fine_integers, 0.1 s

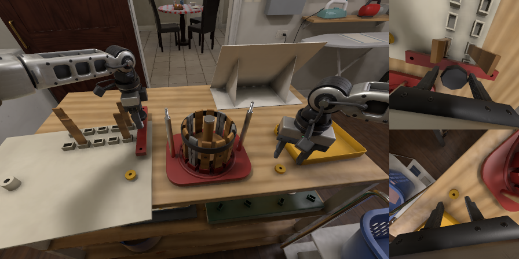R 432 -235 75, 0 0 -100, 28 96 0, 50. L 551 247 83, 1 -1 -100, 96 29 1, 70. Base. Head 5 44. Camera 122 8 462, 71 7 -70, 10 -100 0
43218,-23505,7487,4496,31060,-4,4984,55085,24680,8327,18653,25049,-12,6994,0,0,0,957,7706

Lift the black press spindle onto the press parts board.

43195,-23512,7495,4490,31073,-9,4984,54977,24708,8279,18652,25060,-8,8224,-5,0,0,978,7697
